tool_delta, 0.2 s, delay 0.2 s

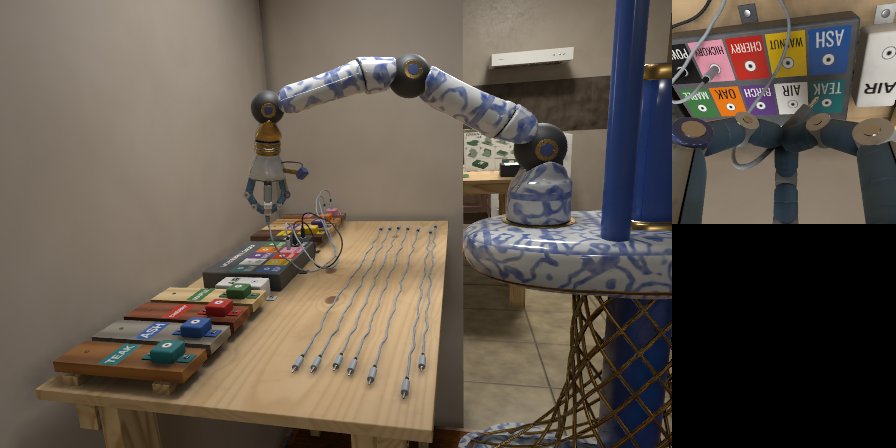R -181 225 1111, -12 98 15, -78 0 -63, 2, tips 0 -9 132, 6 3 129, -7 6 133. Base. Camera 395, -1 23 97, 100 6 0

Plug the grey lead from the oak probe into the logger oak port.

R454478501520462482498t500505497i498499499m506495495 B500500500
